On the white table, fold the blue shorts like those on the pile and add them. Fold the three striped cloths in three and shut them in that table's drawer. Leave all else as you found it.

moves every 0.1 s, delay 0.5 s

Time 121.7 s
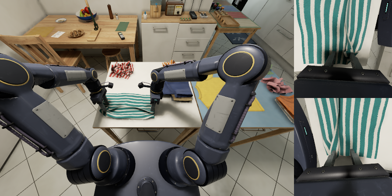C556 R509652334486597478500522598046e564548306 L437652333514596478500478403046e421544289 E500556

R501493497510500500500 L501492497511500500500
R501493499510500500500 L500493498510500500500
R500495499508500500500 L500495499508500500500
R500498499504500500500
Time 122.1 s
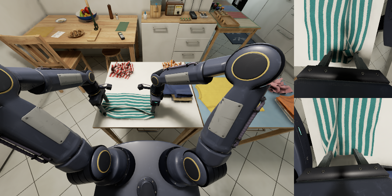C556 R509650334486599492500508600069e565544300 L437650333514599492500492400068e421540281 E500556

hold
hold
hold
hold
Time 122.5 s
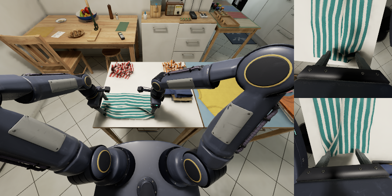C556 R509647333486599507500493600080e565540293 L437647333514599507500507400080e421537272 E500556

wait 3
R501500503 L501496499495500502504
R501501508 L502491499489500503507
R502501511 L503488500486500504500
R501501513 L503487500486500504510
R501500512 L503489499487500504500
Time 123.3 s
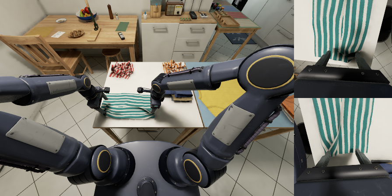C556 R509647333486599508500492600080e565539291 L437647333514599508500508400080e421537270 E500556

R500500511 L503492500486501503503
R500500510 L503495501484501503500
R500499509 L504498502483501502500
R501499507 L504499503482501502500
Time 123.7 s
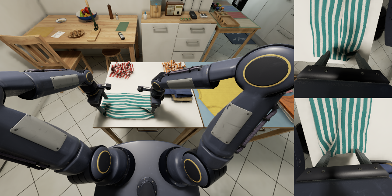C556 R510648336486599508500492600080e565540293 L438644333511599496501496400087e422538274 E500556

R501499506 L504500504482501502505
R500499506 L503500505482501503500
R500498506 L503500504482501502500
R500498506 L502500502482501502500
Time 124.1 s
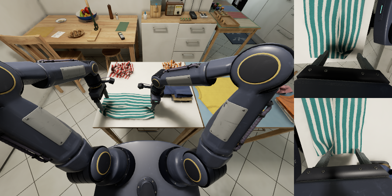C556 R509648341486599508500492600080e564541296 L439641333506597476500476403093e424540284 E500556

R500497507500500501490 L502501500482501502500
R501494509499500501500 L501502498486501502500
R501489511497500500480 L500503496491501501503
R502484512496500500500 L500504495494500500500
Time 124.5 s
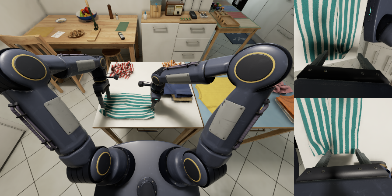C556 R510648344486599508500492600080e564542297 L440641335503588452500452412098e426547299 E500556

R501480512496500500470 L500505494494500500500
R502480511496500500500 L500504495493500500500
R501483509496500500500 L500503495494500500500
R501490505
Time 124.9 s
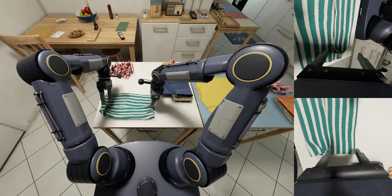C556 R510647347485599508500492600080e564543298 L441642336500574432501432426098e430555311 E500556

L501500498499500500500
hold
L500500499
hold
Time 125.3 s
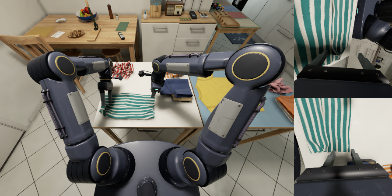C556 R510639353486599502500498600050e565544300 L441643334500567426500426433101e430559314 E500556

hold
hold
hold
hold
L500499497
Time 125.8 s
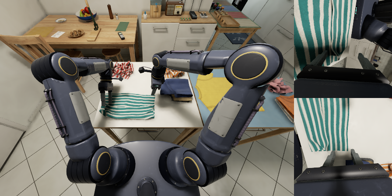C556 R510637354486599500500500600050e565545301 L441644334500564424500424436101e430560315 E500556

L500500494
L500500492
L500500491
L500499490
L499499490
L499499488500500499500
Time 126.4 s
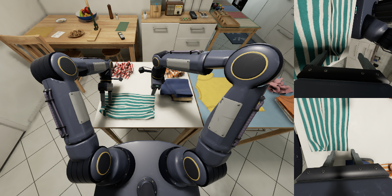C556 R510637354486599500500500600050e565545301 L440644333500564424500424436101e430560315 E500556

L500499487
L500499486
L500499486
L499500488e502495495
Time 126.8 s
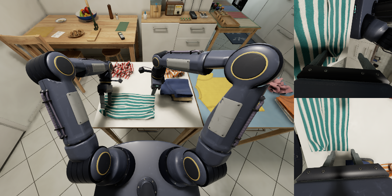C556 R510637354486599500500500600050e565545301 L440644329500564424500424436101e429559314 E500556

L498499491
L497499495
L495499497
L493500498
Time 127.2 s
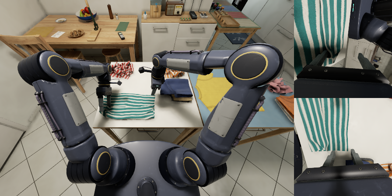C556 R510637354486599500500500600050e565545301 L440644325500564424500424436101e428556311 E500556

L490500498
L488499499
L488499499
L488499499
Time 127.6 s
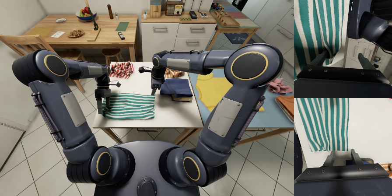C556 R510637354486599500500500600050e565545301 L439644322500564424500424436101e428554309 E500556

L488499498
L489499499
L491500499
hold
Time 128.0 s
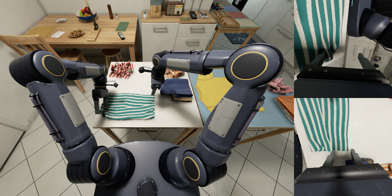C556 R510637354486599500500500600050e565545301 L435644321500564423500423436101e427554308 E500556

hold
hold
hold
L500499499
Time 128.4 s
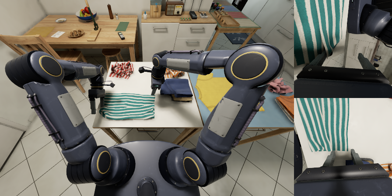C556 R510637354486599500500500600050e565545301 L430644321500564424500424436101e425554307 E500556

L500499499501500500483
L501500500502500501500
L501501501503500501474
L501502501504500500500
L501502501505499500467
L501502501504499500500
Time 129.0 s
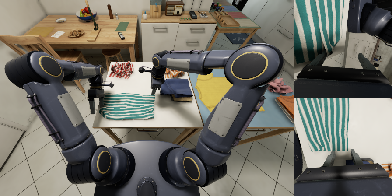C556 R510637354486599500500500600050e565545301 L429644321500564424500424436101e425554307 E500556

L501502501503500500486
L501502501503500500500
L500503502503500500489
L500503503
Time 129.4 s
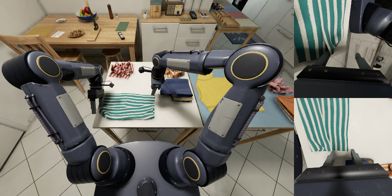C556 R510637354486599500500500600050e565545301 L429645322500568427500427432075e425553306 E500556

L500504505502500500489
L501505505
L500505505502500500490
L500505505502500500500
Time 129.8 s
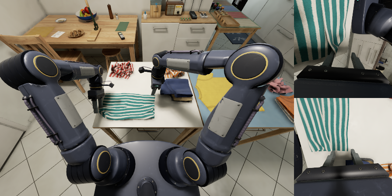C556 R510637354486599500500500600050e565545301 L429646323500571430501430429047e424553305 E500556

L500505505502500500489
L501505505502500500500
L501504504502500500490
L501503503502500501500
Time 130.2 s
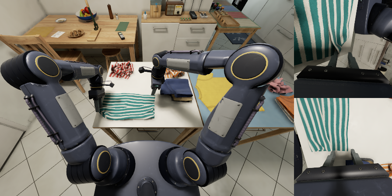C556 R510637354486599500500500600050e565545301 L429648325501573431501431427025e424553306 E500556

L500503503502500501500
L500502502502500500500
hold
hold
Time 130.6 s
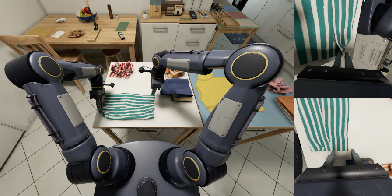C556 R510637354486599500500500600050e565545301 L429650327501575433501433425004e424555307 E500556

hold
hold
hold
hold
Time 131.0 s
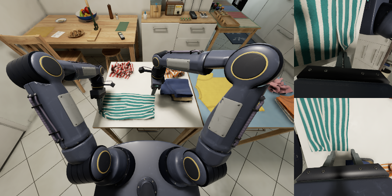C556 R510637354486599500500500600050e565545301 L429652328500576435501435424002e424555308 E500556

hold
hold
L501499500
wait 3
L501495496507500499500
L501490494513500498500
L501485491516499498500
L501483490516499498500
L500482489515499498500
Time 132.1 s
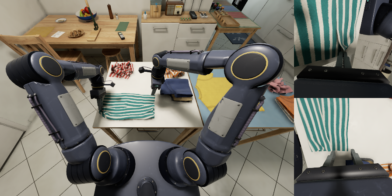C556 R510637354486599500500500600050e565545301 L430651329500576435501435424002e424555308 E500556

L500483488515499498500
L501487487515499497500
L501491486516499497500
L501495486516499498500
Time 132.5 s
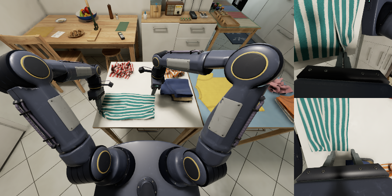C556 R510637354486599500500500600050e565545301 L430648327502585447500447415002e423548298 E500556

L501499485515500499500
L501501484515500499500
L502502483515500499500
L502502482516500499500
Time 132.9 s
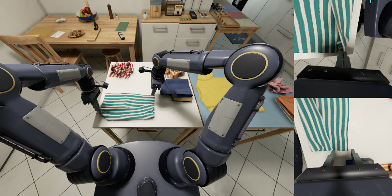C556 R510637354486599500500500600050e565545301 L430642322506594466500466406002e421539279 E500556

L502502483515500499500
L501501485515500499500
L502501488514500499500
L501500493509500499500
